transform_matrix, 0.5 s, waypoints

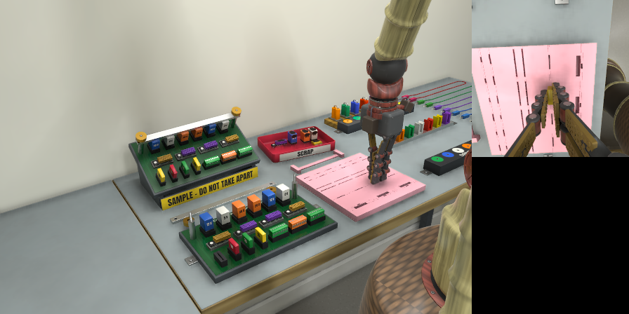R 453 -257 41, -1 0 -100, -100 3 1, 8. Base. Camera -160 514 589, 77 -45 -46, -53 -84 -6
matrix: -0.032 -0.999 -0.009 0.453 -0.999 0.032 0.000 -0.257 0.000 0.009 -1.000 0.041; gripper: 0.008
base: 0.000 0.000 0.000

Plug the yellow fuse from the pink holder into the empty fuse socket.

matrix: -0.028 -1.000 -0.010 0.453 -1.000 0.028 0.001 -0.255 0.000 0.010 -1.000 0.057; gripper: 0.000
